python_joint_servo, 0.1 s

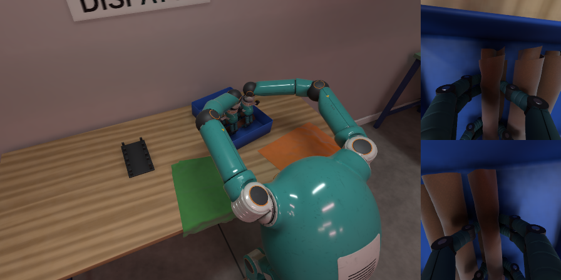R joints 120 44 -95 73 101 -73 -134, 619 -91 27, 12 0 -99, -98 -14 -12, 28, tips 0 -24 145, 12 20 146, -12 22 147. L joints 128 32 -106 69 -69 68 66, 602 11 25, 12 1 -99, 98 14 12, 27, tips 0 22 146, 12 -21 147, -12 -22 147. Torso joints 409. Base. Camera -237 540 977, 62 -31 -72, -44 -90 1
right.servo_j([2.090, 0.769, -1.659, 1.283, 1.762, -1.281, -2.346])
right.gripper.move(0.028)
right.move_thumb(0.000, -0.024, 0.145)
right.move_index(0.012, 0.020, 0.146)
right.move_middle(-0.012, 0.022, 0.147)
left.servo_j([2.231, 0.561, -1.847, 1.199, -1.206, 1.193, 1.154])
left.gripper.move(0.027)
left.move_thumb(0.000, 0.022, 0.146)
left.move_index(0.012, -0.021, 0.147)
left.move_middle(-0.012, -0.022, 0.147)
torso.move(0.409)
base.move(0.000, 0.000, 0.000)

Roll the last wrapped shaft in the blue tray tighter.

right.servo_j([2.087, 0.768, -1.660, 1.281, 1.762, -1.279, -2.346])
right.gripper.move(0.013)
right.move_thumb(0.000, 0.010, 0.129)
right.move_index(0.012, -0.006, 0.135)
right.move_middle(-0.012, -0.006, 0.136)
left.servo_j([2.231, 0.560, -1.847, 1.196, -1.205, 1.194, 1.153])
left.gripper.move(0.012)
left.move_thumb(0.000, -0.012, 0.129)
left.move_index(0.012, 0.006, 0.135)
left.move_middle(-0.012, 0.005, 0.136)
